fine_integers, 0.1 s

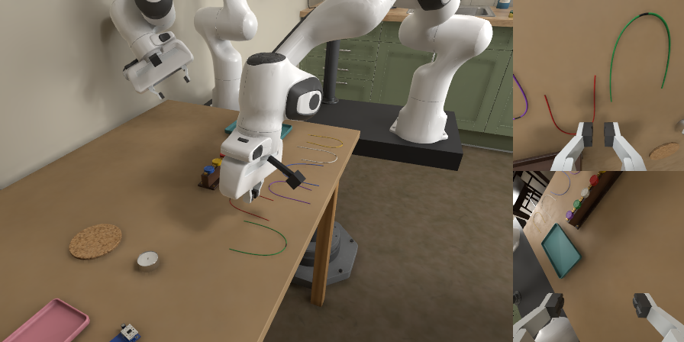R 422 -367 953, 13 62 -77, 62 -66 -42, 80. L 729 10 855, 15 -7 -99, 98 -13 16, 13. Camera 1285 251 1292, -78 -32 -53, -37 93 -2
42162,-36661,95317,-23828,-7832,-4486,8000,72912,1047,85490,22533,19620,931,1253

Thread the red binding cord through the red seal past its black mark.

42167,-36668,95314,-23818,-7832,-4481,8000,73195,806,85226,22822,19350,910,1253
